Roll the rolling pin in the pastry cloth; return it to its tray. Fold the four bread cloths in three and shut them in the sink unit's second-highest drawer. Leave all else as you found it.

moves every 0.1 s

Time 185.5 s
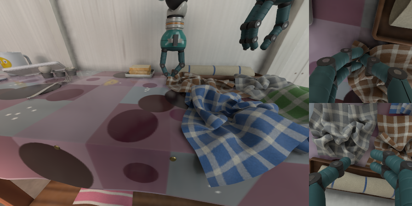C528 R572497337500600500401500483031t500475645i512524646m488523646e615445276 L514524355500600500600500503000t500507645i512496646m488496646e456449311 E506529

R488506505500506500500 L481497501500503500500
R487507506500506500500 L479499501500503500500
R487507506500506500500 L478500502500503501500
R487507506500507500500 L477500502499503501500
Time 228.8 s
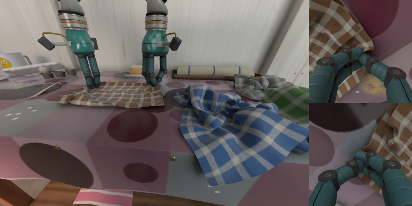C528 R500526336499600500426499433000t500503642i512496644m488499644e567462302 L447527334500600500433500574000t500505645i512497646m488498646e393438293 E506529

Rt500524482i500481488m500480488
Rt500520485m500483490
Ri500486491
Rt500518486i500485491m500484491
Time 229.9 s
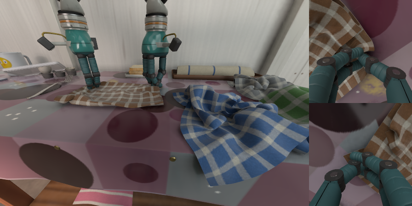C528 R500526335500600501427501432000t500510639i512492642m488493642e566462302 L447527334500600501434500575000t500505645i512497646m488498646e393438293 E506529

R499496498501493499500 L499500498501507501500
R499493497502489498500 L500497497502512502500
R499492497503486497500t500517486 L500494496503515502500
R500492496503486497500 L499493496503515502500
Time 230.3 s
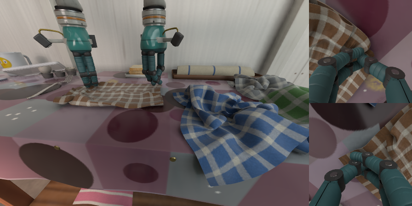C528 R499524334503600504438504422000t500511639i512492642m488493642e566459302 L447525333498600504446496584000t500503645i512498646m488499645e392437292 E506529

R500493494503486497500t500484507i500512505m500511505 L499494496503515502500
R499493493504486497500t500484507 L500495494504516502500t500471479
R499493492504485498500m500510504 L500494493504516502500
R499493491503485498500 L499494492504515501500
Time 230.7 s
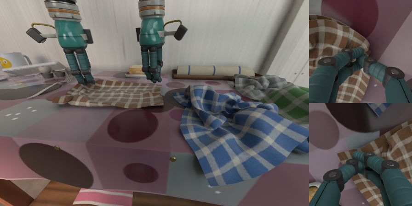C528 R499520331505599511459512410000t500507640i512495643m488496644e567457301 L446522330496599511470489595000t500502644i512498646m488499645e390436290 E506529

R499494490503486499500i500509503 L499495492504515501500
R499496489504486499500t500487505i500510503 L499497491503516501500m500522486
R499497488504486499500m500509503e505492499 L499497491503516500500e492497491
R499497488504486499500i500510504 L499497490504515500500
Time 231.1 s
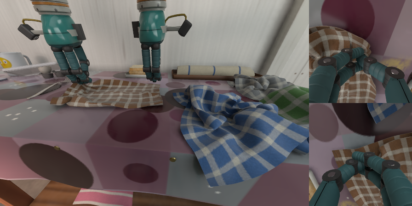C529 R499518326504598518480519404000t500507639i512495642m488496643e569454301 L446521327499598517493483598000t500502644i512497646m488503644e386436286 E506529

R498497487504485499500t500487506 L499498489504515500500m500518488
R499498487503485499500t500486506i500511505m500510504 L498499489504515500500
R499499488503486500500 L498499490504515500500
R499500487504486501500 L498500490504516500500
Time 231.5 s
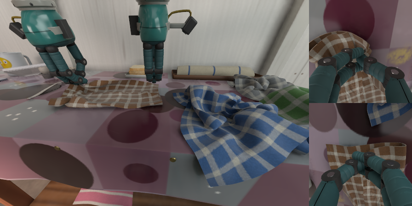C528 R498518321500597524502524403000t500507639i512495643m488496643e572453300 L445520322503597523516476596000t500497642i512502644m488504643e381436280 E506529

R499501487504486501500t500486506 L498501490504516499500
R500502488504486500500i500512505m500511505 L498502490504515498500t500479484i500517489m500515490
R499503489504486500500t500485506 L498502491504515498500t500482486i500514491m500514491
R499503490504486501500 L499502492504515498500t500481486i500516491m500515491
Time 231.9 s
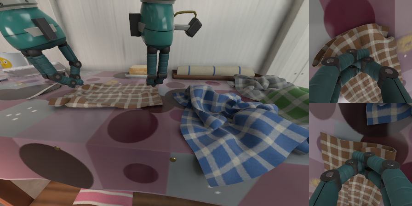C528 R498518316493595530522531407000t500506639i512495643m488496643e576453299 L445521318512595528537470588000t500491638i512506642m488507641e376438274 E506529

R500504490503485501500 L499503492503515498500t500514507i500490505m500489505
R500505491503485502500t500485506m500512505 L498504493503515498500
R500505492504486502500 L498504494504515498500
R500505494504486502500t500485505i500513505 L499504495504515498500t500512505i500492503
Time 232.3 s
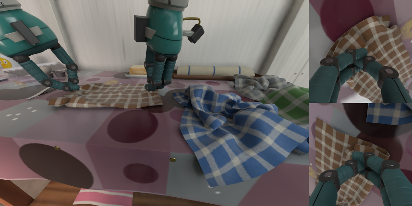C528 R498520313485593533539536415000t500505638i512494643m488495643e580454298 L445522316520594529553465577000t500493640i512503644m488503643e371440267 E506529

R500506495503486502500 L499505497503515497500
R501507496503486502500m500513505 L499505497503515497500t500513505m500491504
R501506497503487502500i500514506 L499504498502514498500
R501504498502491501500t500485506 L499503499502510498500i500491503
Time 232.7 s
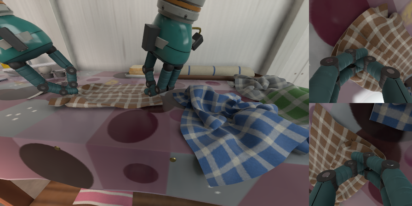C528 R498523311475591533555542428000t500504638i512493642m488494642e585457297 L444524314530591527569459560000t500494639i512503644m488504643e369442262 E506529

R500503499501495501500t500485505 L499502499501506499500
Rm500513506 L500501499t500513505i500490504m500490504
R500500500500499500500t500486505i500514506
Rt500487505i500514506m500513506 Lt500514505m500489504
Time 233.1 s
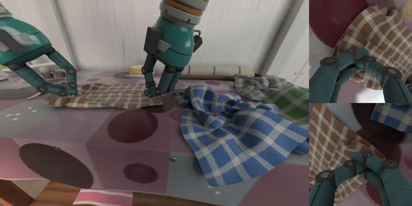C528 R498523311473591533558542430000t500503637i512492641m488493642e587457296 L444525314532591527570458558000t500495639i512504643m488504643e368442261 E506529

Li500489504
Ri500514507
Rt500487504m500513506 Li500488505m500488505
Ri500514507 Lt500514506
Lm500487506
Ri500514506 Li500487506
Ri500514507 Lt500514505
Lt500515505
Rt500489505
Lt500514505i500487506m500487506
Rt500489504 Lt500513505i500487506m500487506
hold
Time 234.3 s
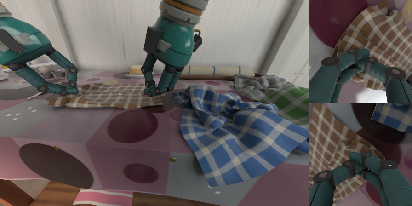C528 R498523311473591533558542430000t500502636i512491641m488492641e587457296 L444525314532591527570458558000t500497638i512506642m488506642e368442262 E506529

Lt500513504
Rt500488505i500516507m500515507
Rt500489505i500515507m500514507 Li500487506
Lt500512504m500487506
Rt500459511i500516507m500515507 Lt500511504
Rt500427506i500515506m500514506
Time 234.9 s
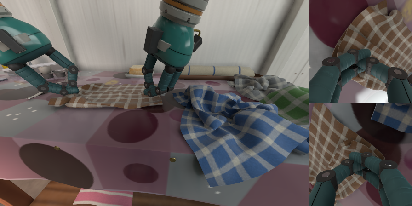C528 R498523311473591533558542430000t500501637i512491641m488492642e587457296 L444525314532591527570459558000t500499637i512508642m488508641e368442262 E506529

Rt500429505
Rt500454499i500508503m500507502
Rt500505500i500491495m500490494
R500499500t500495499i500521501m500521501 L500499501t500512504m500486506
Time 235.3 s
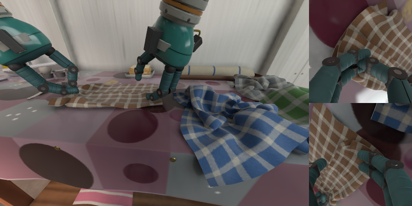C528 R498523311473591533558542430048t500437645i512501645m488502646e587457296 L444525314532591527570459558000t500499637i512508642m488508641e368442262 E506529

R500496502498502499500t500502499i500527502m500527502 L500496502498498501500t500518505i500479507m500479507
R500493504496505497500t500505498 L501493503496496503500t500529506i500471508m500470508
R500490507493508495500t500515499m500513500 L501489506495492505500t500535506i500465508m500465508
R499488509492511495500t500518500 L501489508494489506500t500535506i500466508e511490517
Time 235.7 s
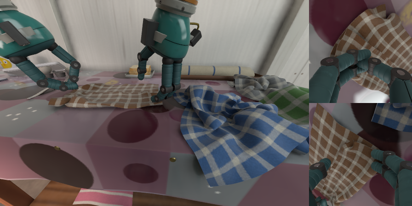C528 R498521312478593530555537425067t500442645i512525648m488526648e584454297 L444522315528593524569463562000t500501636i512508639m488507639e370441265 E506529

R498491509493513498500t500517500i500501499e487490503 L502492508494486504500
R499496509495515499500t500514501 L502496507495484502500t500510501i500483501m500484501
R499499509496516500500t500512501m500499500 L501499507496483501500t500501501i500492500m500493499
R499499510496516500500t500511501 L500499507496483500500t500498501
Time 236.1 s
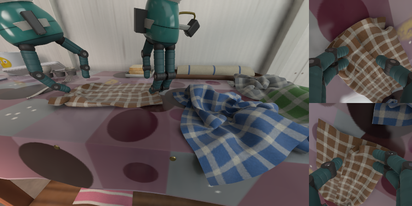C528 R497518316487596524536527411048t500463645i512527647m488528647e579451299 L445519319517596522552473581045t500534643i512472648m488472648e374437271 E506529

R499500510496516500500t500507499i500494499m500493498 L501499507496483500500t500497501i500500499m500500499
R499500510497516500500t500517495i500485496m500484495 L501500507496483500500t500497501
R499499510497516501500t500502500i500499500m500499500 L501500507496483500500t500498501
R499499510497516501500t500500501i500505501m500506501 L501499507496483500500m500501500
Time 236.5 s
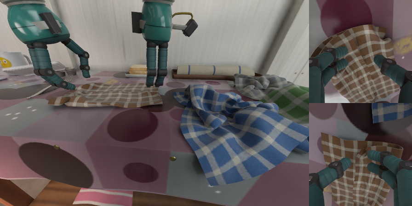C528 R497517320492597521513522403025t500477643i512519645m488518644e576452299 L445519322512597519529478593042t500531644i512472647m488471647e377437276 E506529

R499500510496516500500 L501499507496483500500t500499501i500501500
R499500510496515500500t500498501 L501500507496484501500t500499501e509493510
R499499510497515500500 L501500507497484501500
R499499510497516501500 L501499507497483500500
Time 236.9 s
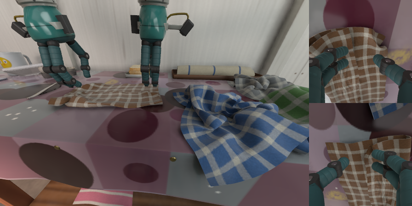C528 R497517325496598517490516402037t500472645i512526646m488527646e572453300 L446519324507598516505483599040t500530645i512472647m488472647e381435280 E506529

R499500510496516501500 L501499507496483500500t500499500
R499500510496516500500 L501499507496483500500m500501499
R499499510497516500500e491497501 L501500508496483500500t500499500
R499499510497516500500 L500500508496483500500
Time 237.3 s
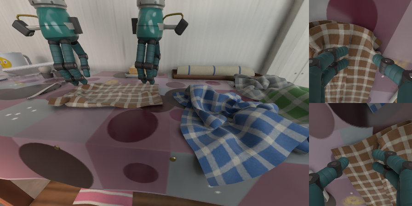C529 R496517329499599512466511407038t500472645i512527646m488527646e569453301 L446518328504599511479490597039t500529645i512473647m488473646e385434284 E506529

R499499510496516500500 L501499507496483500500
R499500510496515501500 L501499507496483500500
R499500510497515501500 L501499507496483501500
R499500510497516500500 L501500507497483501500
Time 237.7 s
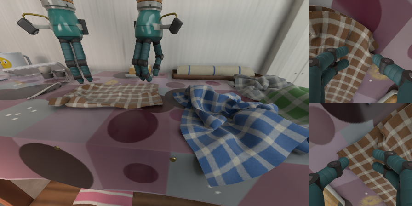C528 R496517333500600506445505417038t500472645i512527646m488527646e565454301 L446518331501600506454495589038t500528645i512473647m488473646e388434287 E506529

R499499510496516500500 L500500507497484500500
R499499509497514500500 L500500507496484500500e508497506
R500500507498511500500 L500499506497488500500
R500500504498508500500 L501499504499492500500
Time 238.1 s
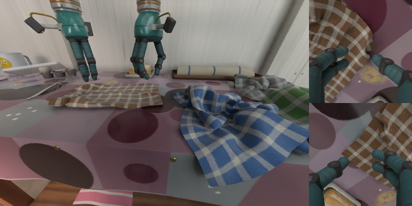C529 R495517337501600501430501429038t500472645i512527646m488527646e561455302 L446518333500600501436499577038t500528645i512473647m488473646e391434290 E506529

L500500501499496500500
R499500501
R500500501
hold
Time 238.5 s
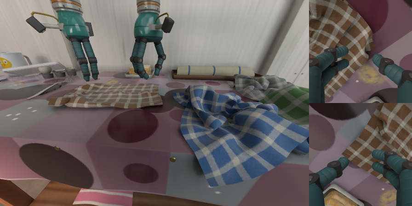C528 R495517337501600500426500433038t500472645i512527646m488527646e561455302 L446518334500600500433500574038t500528645i512473647m488473646e392434290 E506529

hold
Li500502499
R500502500 L500502500t500498500i500503499m500501500
R499505501500501500500 L500505500t500488497i500510497m500509498
R498509502500502501500 L500508500t500497500i500502500m500502500
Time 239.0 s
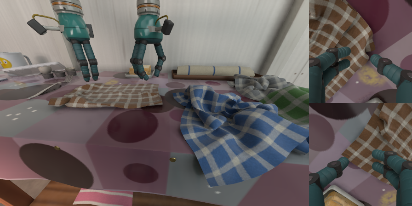C528 R495518338500600500425500433038t500472645i512527646m488527646e560456302 L446519334500600500433500574028t500522644i512478645m488477645e392434290 E506529

R498511502501503501500 L500511500t500488497i500510498m500510498
R498512502 L500512499t500504501i500497501m500498501
R497511502500502500500 L500511499t500504501i500497501
R498509502 L500508499
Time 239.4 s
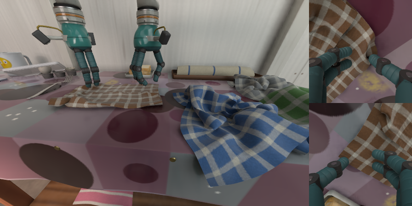C528 R494523339500600500423500436038t500472645i512527646m488527646e559459302 L446524333500600500433500574029t500524645i512478646m488477646e392436292 E506529

R499506501500501500500e498500500 L500506500
hold
R499500500
hold
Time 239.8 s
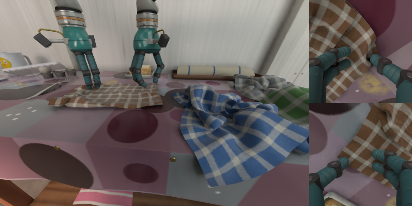C528 R494524339500600500423500437038t500472645i512527646m488527646e559459302 L446525333500600500433500574031t500525645i512476646m488476646e392437292 E506529

hold
L500500500
R500501500 L500501500
R500503500 L500503500
R500504500 L500504500
R500503500 L500503500
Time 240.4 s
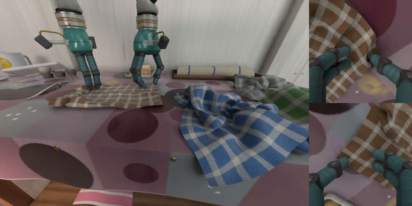C528 R494525339500600500423500437038t500472645i512527646m488527646e559460302 L446526333500600500433500574031t500525645i512476646m488476646e392437292 E506529

R500503500 L500503500
R500503500 L500504500
R500504500 L500504500
Lt500500501
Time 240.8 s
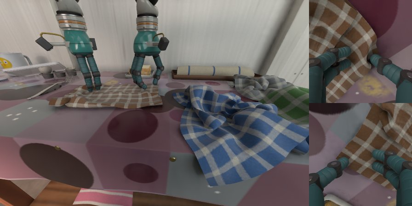C528 R494526339500600500423500437038t500472645i512526646m488527646e559460302 L446527334500600500433500574031t500525645i512477646m488477646e393437293 E506529

hold
Ri500501501m500500501 Li500499501m500499501
hold
Li500499501
Ri500502501m500501501 Li500498501
R501504501
Rt500504500i500497500m500496500 Lt500496500i500503500m500503500
R500504500t500505500i500495500m500495500 L500504499t500495500i500505500m500505500
R498504499m500495500 L501504498t500495500
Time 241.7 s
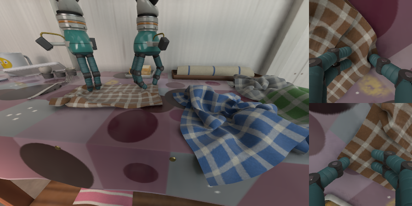C528 R493526339499600500423500437033t500474645i512525647m488524647e559460302 L446527333500600500433500574026t500522646i512479646m488479646e393437293 E506529

R498503498t500505500i500495500m500495500 L501503498t500495500i500504500m500505500
R498503498t500504500i500495500m500495500 L501503498t500495500i500504500m500504500
R498503498t500504500i500496500m500495500 L502504498t500495500i500504500m500504500
R498503498t500504500i500496500m500495500 L502503498t500495500i500504500m500504500
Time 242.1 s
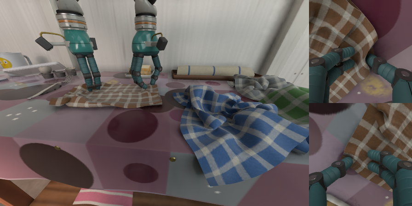C528 R492526338500600500423500437023t500479645i512519646m488519646e558460302 L447527333500600501433500574015t500516645i512484646m488484646e393437293 E506529

R498504498t500504500i500496500m500495500 L501503498t500496500i500504500m500504500
R497503498t500504500i500496500m500496500 L501504498t500496500i500504500m500504500
R497503498t500504500i500496500m500496500 L501504498t500496500i500504500m500504500
R498504498t500504500i500496500m500496500 L501503497t500496501i500504501m500504501
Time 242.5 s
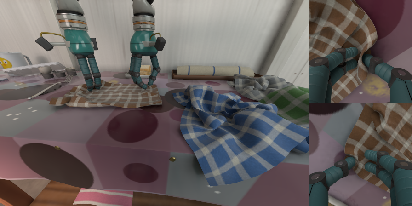C528 R491526337500600501423500437013t500484645i512514646m488514646e557460302 L448527332500600501433500574005t500511645i512488646m488488646e393437293 E506529

Rt500504500i500496500m500496500 L501503498t500497501i500504501m500504501
R499503499t500503501i500496501m500496501 Lt500496500i500504500m500504500
Rt500503501i500496501m500496501 Lt500495500i500505500m500505500
R500504500t500504500i500496500m500496500 Lt500497500i500506500m500506500
